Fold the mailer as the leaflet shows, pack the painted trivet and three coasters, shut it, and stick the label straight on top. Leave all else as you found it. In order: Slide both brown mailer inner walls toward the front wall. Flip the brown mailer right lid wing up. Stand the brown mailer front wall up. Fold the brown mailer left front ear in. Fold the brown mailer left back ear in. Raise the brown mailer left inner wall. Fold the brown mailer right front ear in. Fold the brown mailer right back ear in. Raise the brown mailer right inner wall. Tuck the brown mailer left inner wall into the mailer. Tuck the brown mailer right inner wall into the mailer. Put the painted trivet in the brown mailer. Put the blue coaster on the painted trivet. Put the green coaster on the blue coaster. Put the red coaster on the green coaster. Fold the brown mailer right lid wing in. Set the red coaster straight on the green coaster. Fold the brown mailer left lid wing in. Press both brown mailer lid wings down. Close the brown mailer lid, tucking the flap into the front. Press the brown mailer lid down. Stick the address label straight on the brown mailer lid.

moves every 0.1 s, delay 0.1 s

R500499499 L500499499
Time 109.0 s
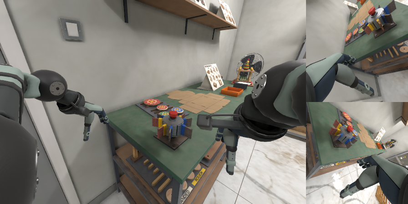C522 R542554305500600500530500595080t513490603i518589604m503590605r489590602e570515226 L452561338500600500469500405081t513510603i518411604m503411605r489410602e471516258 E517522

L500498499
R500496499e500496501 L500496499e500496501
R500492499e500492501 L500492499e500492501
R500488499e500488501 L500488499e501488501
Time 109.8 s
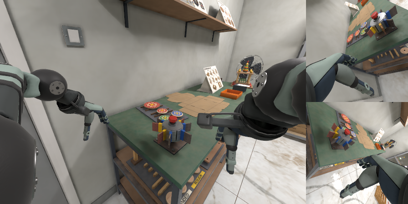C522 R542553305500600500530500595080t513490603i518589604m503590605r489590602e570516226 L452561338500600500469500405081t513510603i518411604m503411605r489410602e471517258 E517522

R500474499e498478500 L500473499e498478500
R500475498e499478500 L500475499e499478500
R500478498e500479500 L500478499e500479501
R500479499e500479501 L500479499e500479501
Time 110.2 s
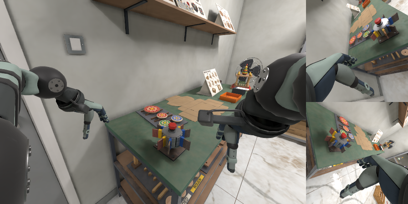C522 R542552305500600500530500595080t513490603i518589604m503590605r489590602e569516226 L452559338500600500469500405081t513510603i518411604m503411605r489410602e471517258 E517522

R500479499e500479501 L500479499e500479501
R500478499e500479501 L500478499e500479500
R500479499e500479501 L500479498e501479501
R500478499e500479501 L500478498e500479500
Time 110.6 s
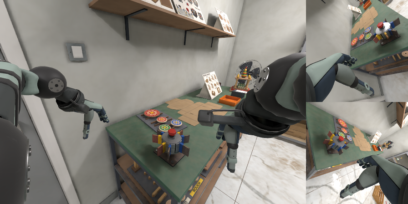C522 R542552305500600500530500595080t513490603i518589604m503590605r489590602e569516226 L452559338500600500469500405081t513510603i518411604m503411605r489410602e470517258 E517522

R500479499e500479501 L500479499e500479501
R500478499e500479500 L500478499e500479501
R500479499e500479501 L500479499e500479501
R500479499e500479501 L500479499e500479501
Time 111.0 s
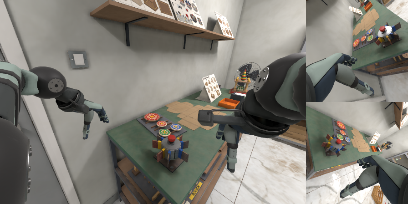C522 R542552305500600500530500595080t513490603i518589604m503590605r489590602e569516226 L452560338500600500469500405081t513510603i518411604m503411605r489410602e471517258 E517522

R500478499e500479501 L500478499e500479501
R500478498e500479500 L500478499e500479501
R499478498e500479500 L500478499e500479500
R500478499e500479501 L500478499e500479500
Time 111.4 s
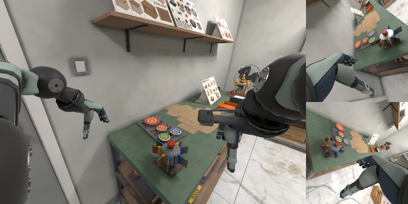C522 R542552305500600500530500595080t513490603i518589604m503590605r489590602e569516226 L452560338500600500469500405081t513510603i518411604m503411605r489410602e471517258 E517522

R500479499e501479501 L500479498e500479501
R500479499e500479501 L500479499e500479501
R500478499e500479500 L500478499e500479501
R500478499e500479500 L500477499e500479501
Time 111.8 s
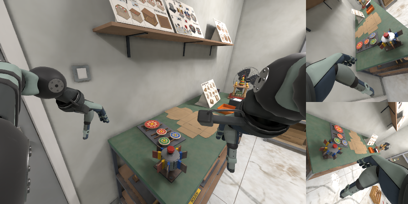C522 R542552305500600500530500595080t513490603i518589604m503590605r489590602e569516226 L452560338500600500469500405081t513510603i518411604m503411605r489410602e471517258 E517522

R500478499e500479501 L500478498e500479500
R500479498e500479501 L500479498e500479500
R500480498e501479501 L500479499e500479501
R500479499e501479501 L500479499e500479501
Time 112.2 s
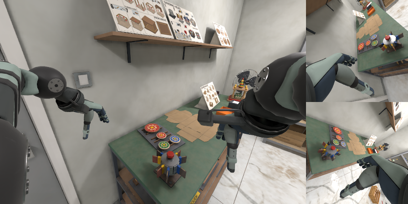C522 R542552305500600500530500595080t513490603i518589604m503590605r489590602e569516226 L452560337500600500469500405081t513510603i518411604m503411605r489410602e471517257 E517522

R500479499e500479501 L500479499e500479501
R500478499e500479501 L500478499e500479501
R500478498e500479500 L500478499e500479501
R500479499e500479501 L500479498e500479501
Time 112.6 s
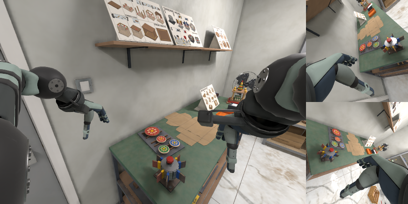C522 R542552305500600500530500595080t513490603i518589604m503590605r489590602e569516226 L452560338500600500469500405081t513510603i518411604m503411605r489410602e471517258 E517522

R500480499e501479501 L500480498e501479501
R500483499e503479502 L500482499e502480502
R500487498e503483502 L500487499e502483502
R500491498e502489501 L500491499e501489501
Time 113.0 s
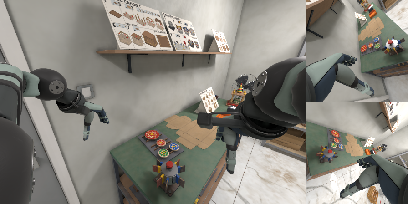C522 R542553305500600500530500595080t513490603i518589604m503590605r489590602e569516226 L452561338500600500469500405081t513510603i518411604m503411605r489410602e471517258 E517522

R500494499e500495501 L500494499e500495501
R500497499
hold
hold
L500499498
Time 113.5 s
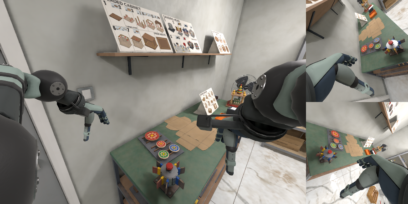C522 R542554305500600500530500595080t513490603i518589604m503590605r489590602e570515226 L452561338500600500469500405081t513510603i518411604m503411605r489410602e471516258 E517522

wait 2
B502497502
B504492505
B505488508
B507484510
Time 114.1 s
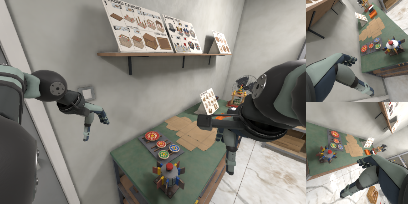C522 R542554305500600500530500595080t513490603i518589604m503590605r489590602e571515226 L452561338501600500469500405081t513510603i518411604m503411605r489410602e472516258 E517522

B510480512
B512476515
B513472518
B515468520
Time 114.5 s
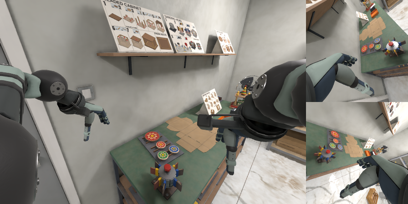C522 R542554305500600500530500595080t513490603i518589604m503590605r489590602e570515226 L452561338500600500469500405081t513510603i518411604m503411605r489410602e472516258 E517522

B517465522
B519462525
B521458527
B522455529
